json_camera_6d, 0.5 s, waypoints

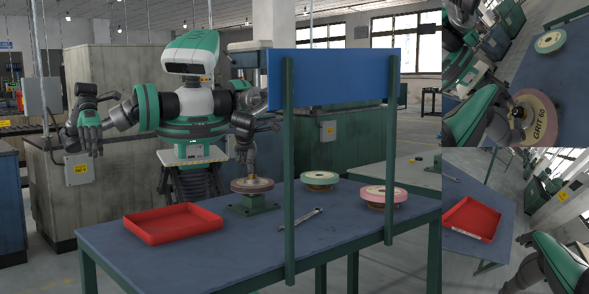R -404 10 1455, 5 98 17, 32 14 -93, 96, tips 15 -12 123, 21 106 124, 4 106 125, -13 107 122, -28 104 102. L 103 89 1509, 3 98 18, -11 18 -98, 16, tips 17 -25 106, 17 -69 108, 7 -44 74, -10 -41 66, -21 -39 60. Base. Camera 475, -4 -98 -17
{"right": {"position": [-0.404, 0.010, 1.455], "rotation": [0.945, -0.101, 0.312, 0.324, 0.145, -0.935], "gripper": 0.096, "thumb": [0.015, -0.012, 0.123], "index": [0.021, 0.106, 0.124], "middle": [0.004, 0.106, 0.125], "ring": [-0.013, 0.107, 0.122], "little": [-0.028, 0.104, 0.102]}, "left": {"position": [0.103, 0.089, 1.509], "rotation": [0.994, -0.012, -0.112, -0.107, 0.182, -0.977], "gripper": 0.016, "thumb": [0.017, -0.025, 0.106], "index": [0.017, -0.069, 0.108], "middle": [0.007, -0.044, 0.074], "ring": [-0.010, -0.041, 0.066], "little": [-0.021, -0.039, 0.060]}, "base": [0.000, 0.000, 0.000]}

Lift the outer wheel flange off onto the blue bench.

{"right": {"position": [-0.404, 0.010, 1.455], "rotation": [0.945, -0.101, 0.312, 0.324, 0.145, -0.935], "gripper": 0.096, "thumb": [0.015, -0.012, 0.123], "index": [0.021, 0.106, 0.124], "middle": [0.004, 0.106, 0.125], "ring": [-0.013, 0.107, 0.122], "little": [-0.028, 0.104, 0.102]}, "left": {"position": [0.103, 0.090, 1.509], "rotation": [0.996, -0.021, -0.092, -0.086, 0.182, -0.979], "gripper": 0.008, "thumb": [0.017, -0.030, 0.106], "index": [0.018, -0.064, 0.108], "middle": [0.007, -0.044, 0.074], "ring": [-0.010, -0.041, 0.065], "little": [-0.022, -0.039, 0.059]}, "base": [0.000, 0.000, 0.000]}
